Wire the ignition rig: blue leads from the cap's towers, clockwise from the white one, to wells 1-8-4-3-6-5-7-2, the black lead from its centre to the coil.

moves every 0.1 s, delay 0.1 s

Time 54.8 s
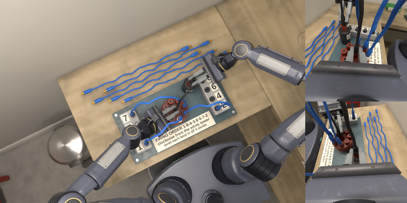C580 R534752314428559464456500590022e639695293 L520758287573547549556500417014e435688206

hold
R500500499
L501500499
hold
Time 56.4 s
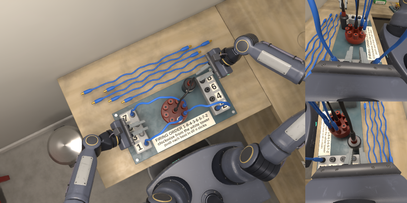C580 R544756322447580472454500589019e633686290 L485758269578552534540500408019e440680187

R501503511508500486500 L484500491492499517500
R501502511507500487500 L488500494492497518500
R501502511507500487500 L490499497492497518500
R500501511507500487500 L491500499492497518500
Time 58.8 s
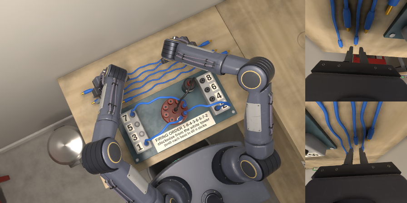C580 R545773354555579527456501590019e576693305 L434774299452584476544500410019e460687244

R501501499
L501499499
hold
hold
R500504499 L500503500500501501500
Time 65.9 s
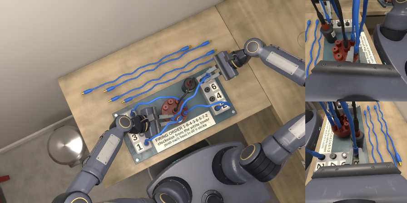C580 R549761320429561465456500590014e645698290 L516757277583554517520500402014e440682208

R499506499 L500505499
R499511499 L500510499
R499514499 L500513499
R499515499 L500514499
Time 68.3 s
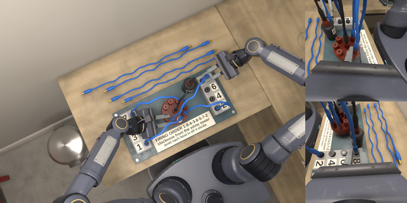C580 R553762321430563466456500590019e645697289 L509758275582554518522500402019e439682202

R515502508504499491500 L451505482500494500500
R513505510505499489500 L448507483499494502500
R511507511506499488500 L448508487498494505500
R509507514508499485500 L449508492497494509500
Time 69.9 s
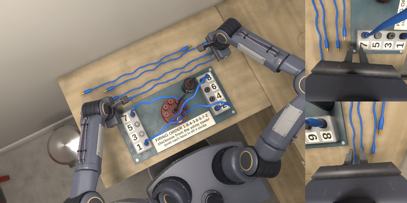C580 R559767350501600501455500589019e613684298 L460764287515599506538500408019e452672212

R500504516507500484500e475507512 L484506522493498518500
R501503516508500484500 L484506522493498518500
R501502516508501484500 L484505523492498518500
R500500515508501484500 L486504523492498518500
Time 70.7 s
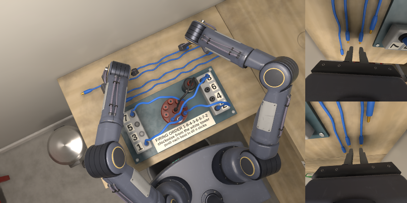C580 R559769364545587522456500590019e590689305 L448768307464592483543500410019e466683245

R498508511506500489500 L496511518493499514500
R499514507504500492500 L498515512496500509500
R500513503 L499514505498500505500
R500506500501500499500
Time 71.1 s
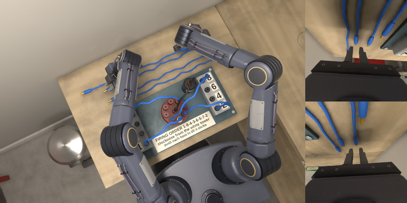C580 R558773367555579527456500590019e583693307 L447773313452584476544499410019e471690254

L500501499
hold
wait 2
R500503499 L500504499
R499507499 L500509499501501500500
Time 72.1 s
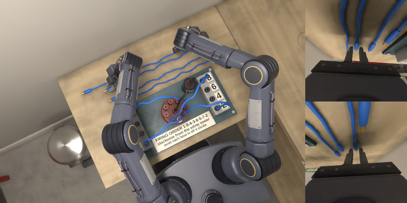C580 R558779368555579527456500590019e581697309 L447780313451584476544500410019e472694257

R500504498500500500500 L500505499
R500501499
hold
R500499499500500500481 L500500499500500500481
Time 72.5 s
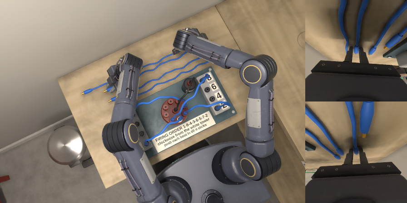C580 R558781368555579527456500590019e581698310 L447781313451584476544500410019e472695258

hold
hold
hold
hold
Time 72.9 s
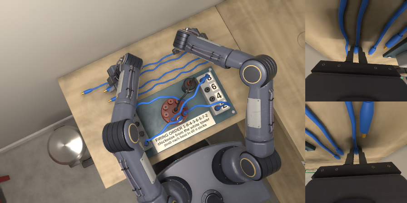C580 R558781368555579527456500590014e581698310 L447781313451584476544500410014e472695258

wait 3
R500489498498500504500 L500490498502500496500
R499478495496500508500 L501480496505500492500
R499467489495500512500 L503470490507500487500e479478472
R499461483493500515500 L504466483508500484500
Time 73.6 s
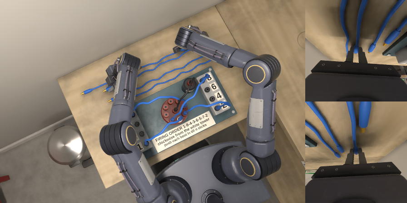C580 R558775366549584524456500590014e587692307 L447776312458588480543501410014e467689251

R498459477492501516500 L505466478508500483500
R498460474492501517500 L507467476508501482500
R498462471492501517500 L509467473508501482500
R499462469491500517500 L511466471509500481500
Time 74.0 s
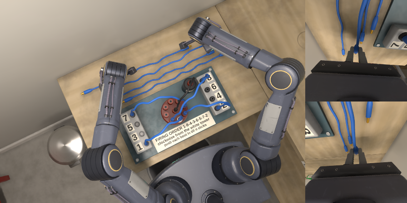C580 R557761359531594515456500590014e597684301 L449764305478597490543501410014e460680236

R500465468491500516500 L514466472508500482500
R501468468491500517500e530486478 L517466473508500482500
R502471468491500518500 L520465473508500482500
R503474469491500518500 L522465473508499482500
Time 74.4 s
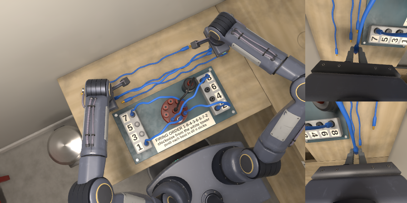C580 R557744344503600502456500590014e613674288 L456748292507600504543501410014e457669210

R503478469491500518500 L523468474508500482500
R504482470491499517500 L523474476508500482500
R505488470491499517500 L520484476508501482500
R505493469492499516500 L515495476508502482500
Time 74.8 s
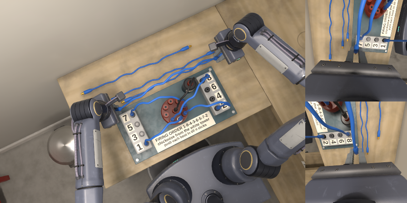C580 R558736333481598491456500590014e621670279 L464736282529594515544501410014e460664198

R504498469492499515500 L510507475508503482500
R503503467492499515500 L508517476508503482500
R502509467492500515500 L512525481508502482500
R502514467492500515500 L520528487508500482500
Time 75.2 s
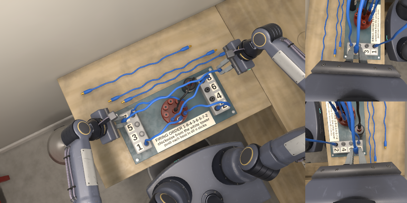C580 R560736318457588478455500589014e627665265 L470740271556579525540501408014e460664188

R501517469492500515500 L535523498507498484500
R500519473493500514500 L547514508506495487500
R500520478494500512500 L553507515504493491500
R500521482495501511500 L554504519504492493500
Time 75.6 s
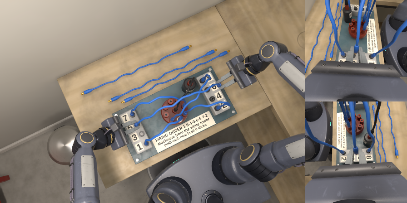C580 R560744306440574470455500589014e629665262 L486748272570562535545500411014e457666189

R499523485495501509500e516514512 L553504521503492495500
R499524488496500507500 L547506519503492496500
R499525492498500505500 L535510514502494497500
R500522495499500503500 L520513508
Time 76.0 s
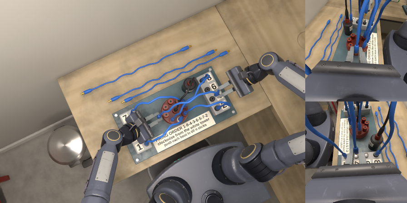C580 R559754300431563465456500590014e636672268 L507751281570556545555500416014e452669196

R500513496 L509508503
L503502500
hold
hold
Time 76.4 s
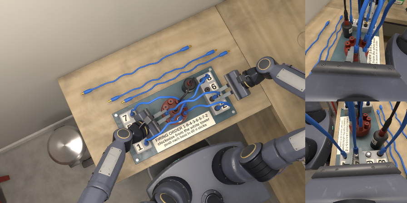C580 R559759299430562465456500590014e637674270 L510754282569555547556500417014e450671199

hold
hold
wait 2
R500500500500501501500 L500500499501499499500
R499502500500501502500 L500501500501499498500
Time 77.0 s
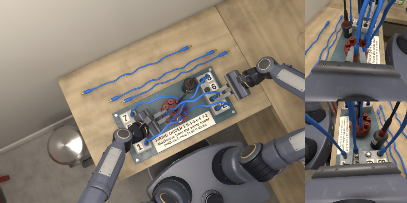C580 R559759299430562465456500590014e637674270 L510754282569555547556500417014e450671198

R499504499 L500503500501499499500
R500505499 L500504500
R501505499 L500505499
R500505499 L500505499
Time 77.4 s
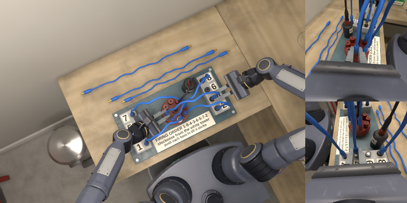C580 R559760300428561466456500590014e638675272 L510756282570553548557500418014e448673199

hold
R499502500500500500500 L500504500
hold
hold
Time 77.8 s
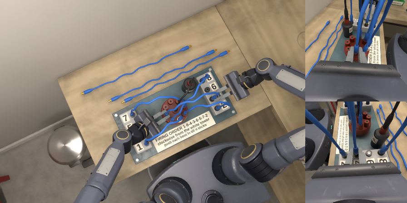C580 R559762299429561465456500590014e639676273 L510757282570553548556500417014e447674200

R500505499 L500506500
R499510499 L500511500
R499513500 L500514500
R499514499 L501515500
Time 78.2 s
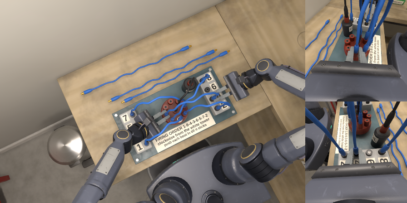C580 R559763299428560465456500590014e639677274 L510758282570553548556500417014e445675201

R499511500 L501512500
hold
R499507500 L500507500
R499503500 L500503500
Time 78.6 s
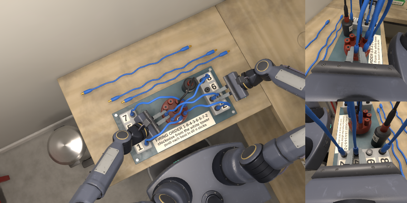C580 R559764299428559465456500590014e640679275 L510759282570552549557501418014e443677201

R499500500 L500500500
R499498500 L500498500
R500497500
hold
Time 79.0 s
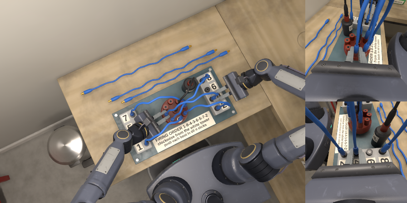C580 R559764299429561465456500590014e639678274 L510759282570554548557500418014e445676201

hold
R500497500500500500510 L500498500501500500510
R500497500500500501505 L500498500501500500505
hold
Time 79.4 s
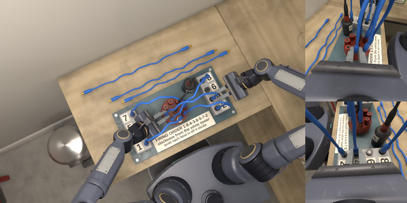C580 R559764299429561465456501590014e639678274 L510759282570554548556500417014e445676201

hold
R504498500501500499500 L494498496500500500500
R509496503501500498500 L485495491499501500500
R514496506502500496500 L472494486499503502500
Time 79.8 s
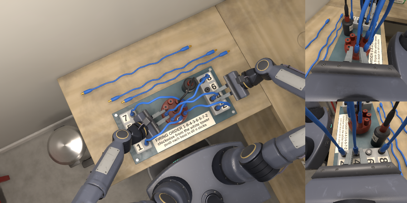C580 R560763300429562465456500590019e639677273 L509758282570554547556500417019e446675200

R517499508503500494500 L460497483498505504500
R517503509505499491500 L452500480496507506500
R516506510506499488500 L448503480495508508500
R514508512507499486500 L451504482494508511500
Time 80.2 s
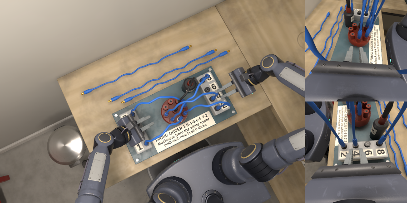C580 R568764305438572469455500589019e636673270 L489758274569562538548501412019e451670192

R512509515508499484500 L455504484493507513500
R510507519508499483500 L464503487492505515500
R507503521508500484500 L474503492492503517500
R505501522508500485500 L483501497492501518500
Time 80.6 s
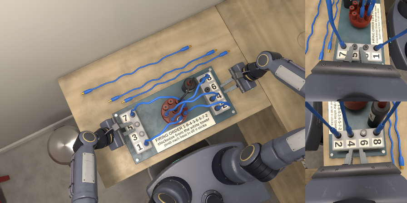C580 R572767312457588478454501589019e631670271 L473759269556579526542500409019e455667192

R503500522508500486500 L490500501492499517500
R503500522508500486500 L491499506492498517500
R502499522507501486500 L492499510492498517500
R502500522507501485500 L489500515492498517500
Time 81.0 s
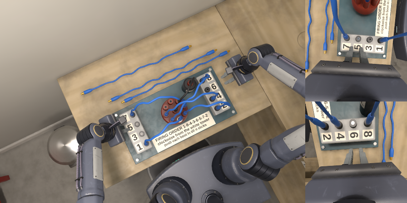C580 R573767321474596487455500589019e628670274 L469759270537591518543500410019e459665194

R503501522508500485500 L485501521492498517500
R504502522508500485500 L481501526492499517500
R505503522508500485500 L478502531492500517500
R506504521508500485500 L478503532492501517500
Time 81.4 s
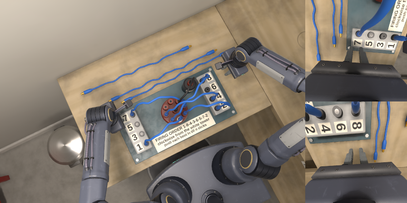C580 R575768332498600499455500589019e621671281 L461760282510599505545500411019e458667208

R506504521508500484500 L481504532492501517500
R505502520508500484500 L486505528492501517500
R505500518508500485500 L493505524492501516500
R504499517508500485500 L501505519492501517500
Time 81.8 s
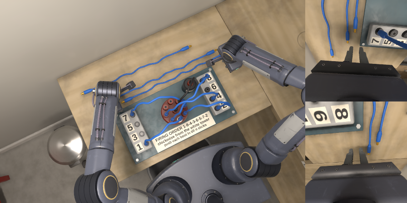C580 R577769341521597510455500589019e613673287 L454762295486599493543500410019e461672227

R504498518508501485500 L508505514492500517500
R503498517507501486500 L513506509493500517500
R502498517507500486500 L517508506493500517500
R502500516507500486500 L520510504493499517500
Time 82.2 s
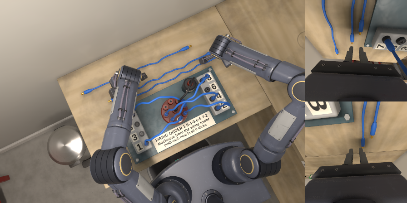C580 R578769348538590519456500590019e607675291 L458764299465592483543500410019e468675237

R502503516507500487500 L521514502492499516500
R502508513506500489500e483514516 L519517500493499513500
R501513508504500493500e488514514 L513519499496500508500
R500512503502500496500e492511510 L507515498498500504500
